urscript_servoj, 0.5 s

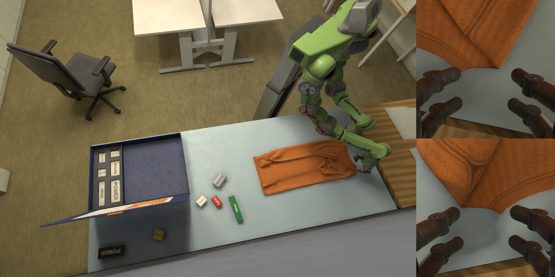R joints -13 21 24 57 147 114 26, 617 -60 76, 14 11 -98, -64 77 -1, 51, tips 18 -34 147, 18 33 147, -18 33 147, -18 -33 146. L joints -28 -11 48 71 44 -141 62, 447 55 77, 5 17 -98, -96 28 0, 51, tips 19 34 147, 18 -34 147, -18 -34 146, -18 34 146. Torso joints 720. Base. Camera 243 -1117 1459, -29 31 -91, 69 72 2
servoj([-0.2183, 0.3712, 0.4184, 0.9934, 2.5643, 1.9835, 0.4471]) # right
rq_move(151) # right
set_thumb([0.018, -0.034, 0.147]) # right
set_index([0.018, 0.033, 0.147]) # right
set_middle([-0.018, 0.033, 0.147]) # right
set_ring([-0.018, -0.033, 0.146]) # right
servoj([-0.4833, -0.2003, 0.8360, 1.2432, 0.7633, -2.4533, 1.0894]) # left
rq_move(151) # left
set_thumb([0.019, 0.034, 0.147]) # left
set_index([0.018, -0.034, 0.147]) # left
set_middle([-0.018, -0.034, 0.146]) # left
set_ring([-0.018, 0.034, 0.146]) # left
set_torso([0.720])
set_base([0.000, 0.000, 0.0000])

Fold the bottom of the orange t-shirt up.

servoj([-0.2269, 0.4372, 0.3440, 0.9285, 2.6119, 1.8768, 0.5035]) # right
rq_move(150) # right
set_index([0.018, 0.034, 0.147]) # right
set_middle([-0.018, 0.034, 0.147]) # right
set_ring([-0.018, -0.034, 0.146]) # right
servoj([-0.4481, -0.1436, 0.7606, 1.2137, 0.7107, -2.3713, 1.0129]) # left
rq_move(150) # left
set_middle([-0.018, -0.034, 0.147]) # left
set_base([0.000, 0.000, 0.0003])
